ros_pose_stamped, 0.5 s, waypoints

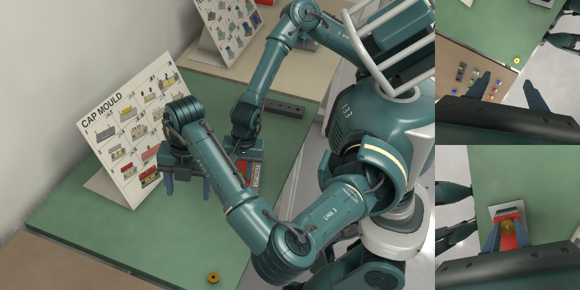R 357 103 100, 0 1 -100, 97 26 0, 27. L 379 380 302, 0 0 -100, -97 -25 0, 68. Base. Camera 61 967 1046, 29 -68 -68, -92 -40 1
right_pose: {position: {x: 0.3573, y: 0.1032, z: 0.1003}, orientation: {x: -0.608, y: -0.794, z: -0.006, w: 0.004}}
right_gripper: {position: 0.0270}
left_pose: {position: {x: 0.3792, y: 0.3798, z: 0.3017}, orientation: {x: 0.790, y: -0.614, z: 0.001, w: 0.001}}
left_gripper: {position: 0.0680}
base: {forward: 0.0000, left: 0.0000, turn_left: 0.000}

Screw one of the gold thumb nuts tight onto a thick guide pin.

right_pose: {position: {x: 0.3583, y: 0.1025, z: 0.1024}, orientation: {x: -0.607, y: -0.795, z: -0.006, w: 0.004}}
right_gripper: {position: 0.0390}
left_pose: {position: {x: 0.3794, y: 0.3795, z: 0.3012}, orientation: {x: 0.790, y: -0.613, z: 0.001, w: 0.001}}
left_gripper: {position: 0.0673}
base: {forward: -0.0005, left: -0.0004, turn_left: 0.000}
